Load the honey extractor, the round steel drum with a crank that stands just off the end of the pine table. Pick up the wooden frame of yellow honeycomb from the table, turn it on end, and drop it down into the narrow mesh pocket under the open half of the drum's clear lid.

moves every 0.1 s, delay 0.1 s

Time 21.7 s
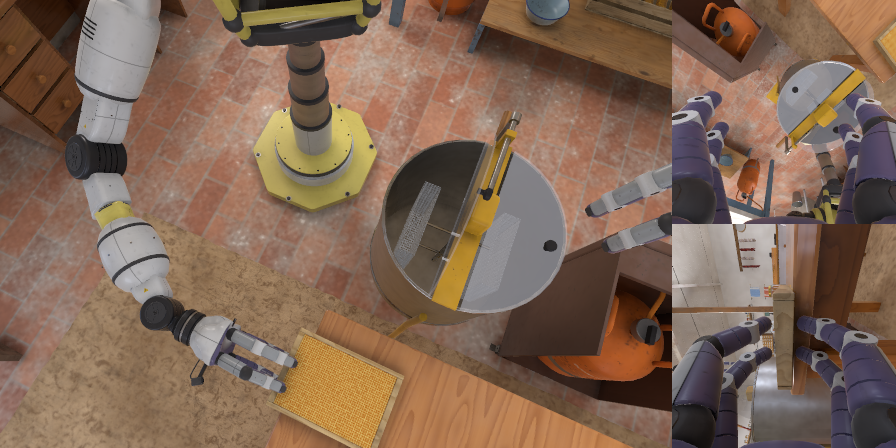C572 R468764243591500459500600500041t529468735i529534735m471533734r471467734e336756382 L631652306500600500403500476202t529617735i529383735m471383735r471617735e634614414

Rt500504499i500494499m500496499r500503499
Rt500501500i500499500m500499500r500502500
Rt500508497i500489496m500490497r500509497
Rt500504500i500496500m500497501r500503501
Rm500497501r500503501
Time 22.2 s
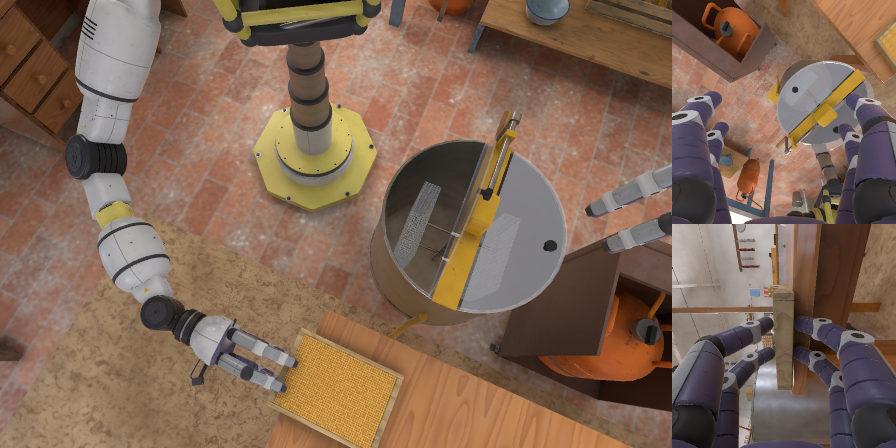C572 R468764243591500459500600500032t529471734i529529734m471529734r471470734e336756382 L631652306500600500403500476202t529617735i529383735m471383735r471617735e634615414

Rt500503499i500495499m500495499r500504499
Rt500515494i500477491m500477490r500522491
Rt500525489i500462482m500462482r500536483
Rt500528487i500459480m500459480r500539481
Ri500460481m500461481r500538482
Ri500461481
Rt500526488
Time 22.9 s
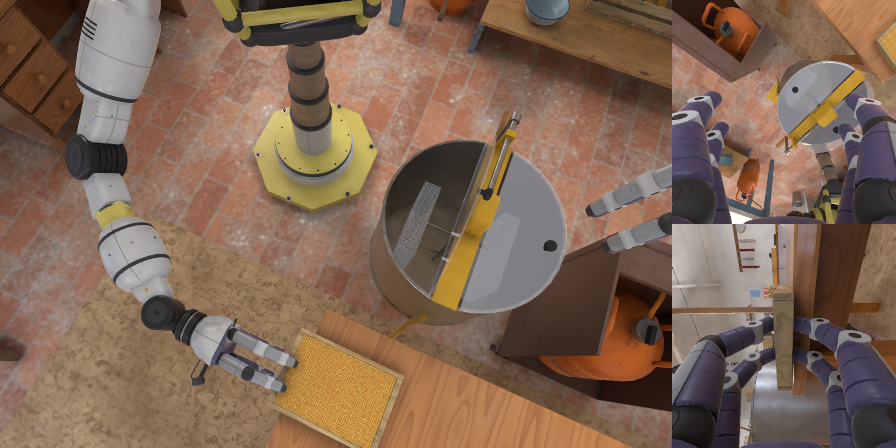C572 R469764243591500458500600500023t529476733i529524733m471524733r471475733e336756382 L632652306500600500403500476202t529617735i529383735m471383735r471617735e634615414

hold
R500494500502499502500
R501484500503499506500
R503474499504499509500
R504470499505499511500e479448478
R504469498505499512500e482442477
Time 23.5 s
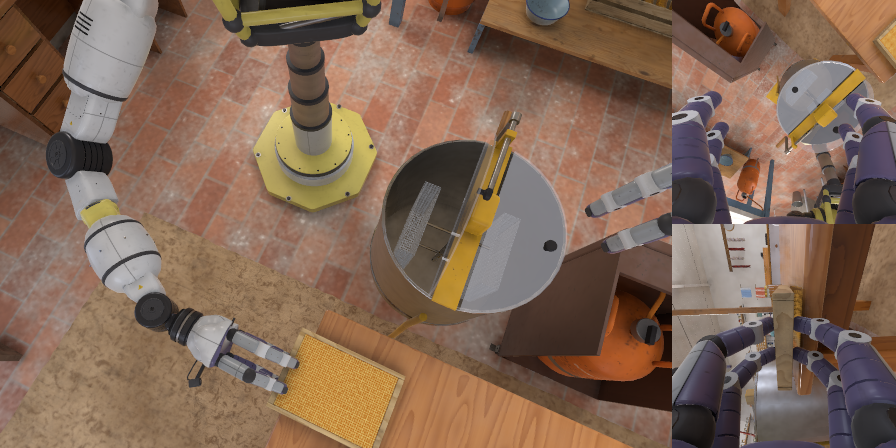C572 R469759243591507459493600503023t529476733i529524733m471524733r471476732e331747378 L631652306500600500403500476202t529617735i529383735m471383735r471617735e634615414

R505470497505499512500
R506471496505499511500m500460480r500536483
R507471496505499511500
R508471496505498512500
R510470494505499512500
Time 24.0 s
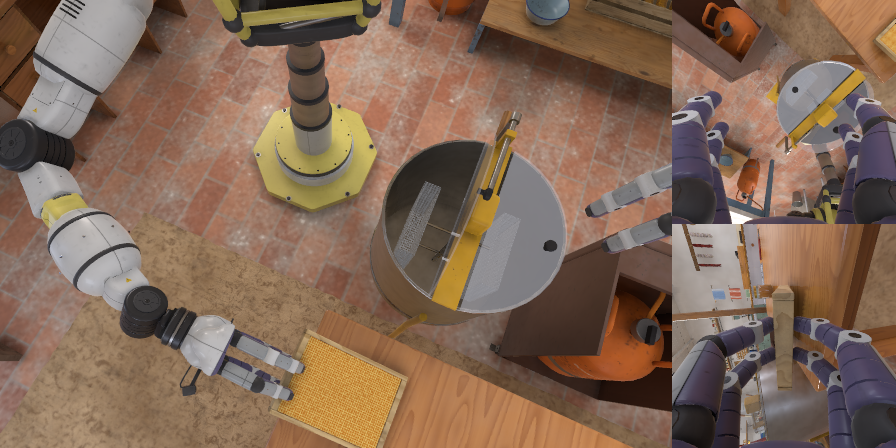C572 R473745241587529461474596512023t529476733i529524733m471524733r471476732e325716366 L631652306500600500403500476202t529617735i529383735m471383735r471617735e634615414

R512469494506499513500
R515468493506499514500
R519465490507499516500
R524463489507499517500
R527463489507500518500
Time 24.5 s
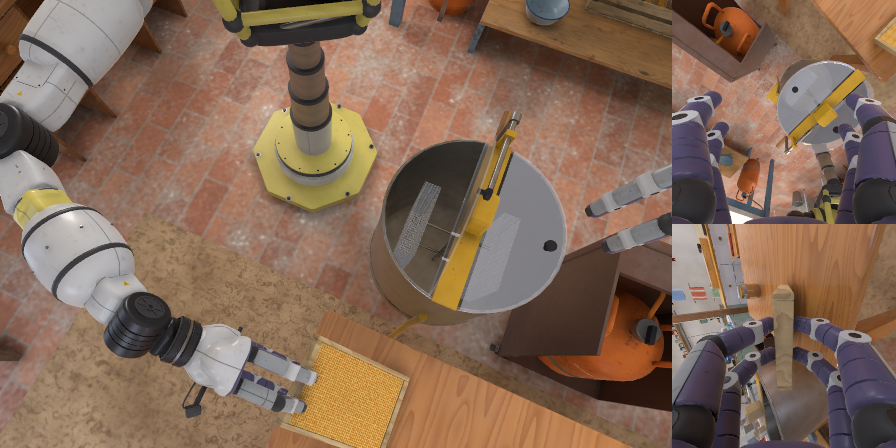C572 R481728237577556468449583522023t529476733i529524733m471524733r471476733e337687355 L631651306500600500403500476202t529617735i529383735m471383735r471617735e634615414

R528463490507500518500
R527461493507500517500
R523460497506501515500
R518454503504501513500
R514448510503501512500
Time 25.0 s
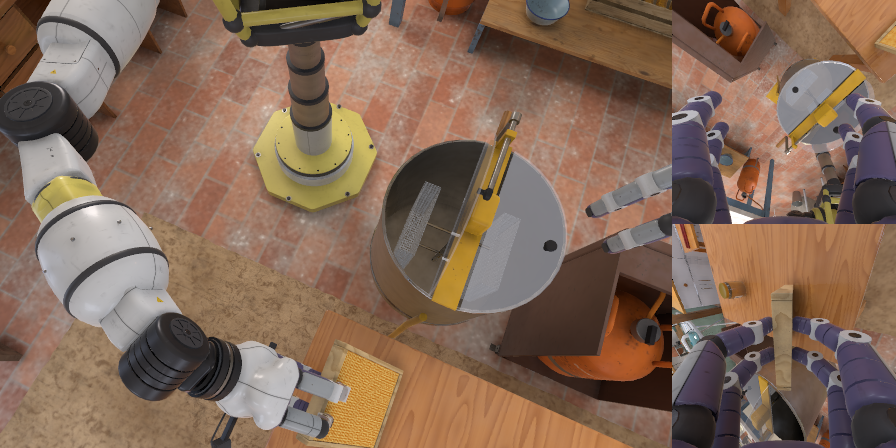C572 R492709233556580478427560532023t529475733i529523732m471523732r471475733e374661348 L632652306500600500403500476202t529617735i529383735m471383735r471617735e634615414

R510445517503502510500t500528487m500463482r500538482
R507447522503502509500
R504449525503502508500e526463515
R502452528503502508500e521465516
R500454531503502508500e518469515
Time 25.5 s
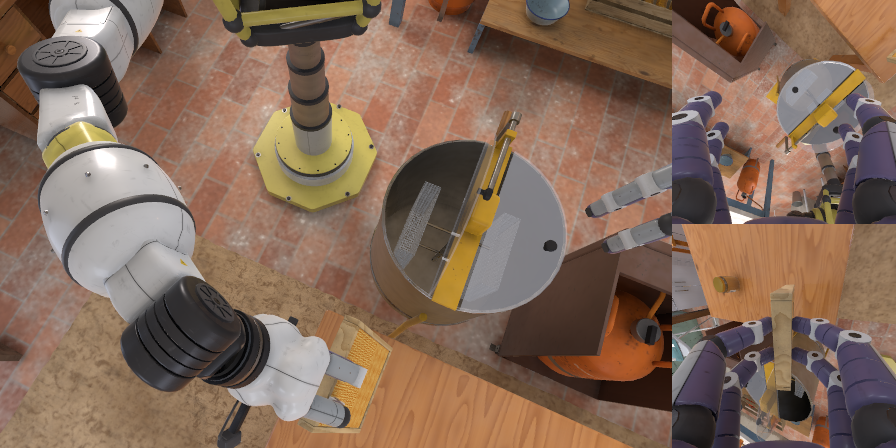C572 R495682244539590482418543538023t529474733i529523732m471523732r471474734e398640353 L632652306500600500403500476202t529617735i529383735m471383735r471617735e634615414

R499456535504502508500e517471515
R498458538505501508500e516474516
R497462540505500508500e515475515
R498468543506499508500e512478516
R501473546506499508500e510480514
